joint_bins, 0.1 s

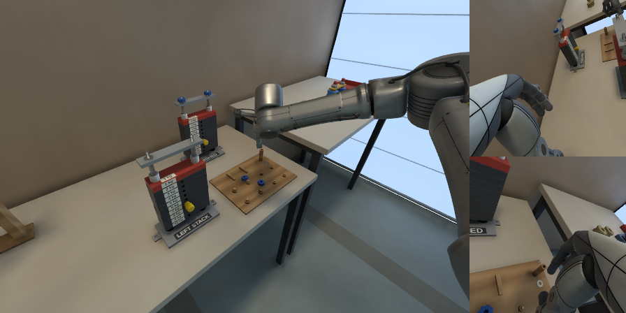R joints 96 57 -102 100 62 -63 93, 758 -226 166, 0 0 -100, 95 -30 0, 17, tips 16 27 122, 18 74 124, 7 47 80, -11 43 71. L joints 99 106 -76 119 110 -64 12, 535 418 372, -1 0 -100, -91 42 0, 62, tips 12 -12 134, 26 -90 135, 7 -90 135, -11 -43 71. Torso joints 617. Base. Head -11 36. Camera 141 -15 572, 79 -15 -59, -19 -98 0

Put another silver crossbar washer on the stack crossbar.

122 126 126 120 125 131 132 43 128 128 128 128 128 128 128 128 128 128 128 128 128 128 128 128 128 128 128 151 128 128 128 128 128 128 128 128 128 128 128 128 128 128 128 128 128 128
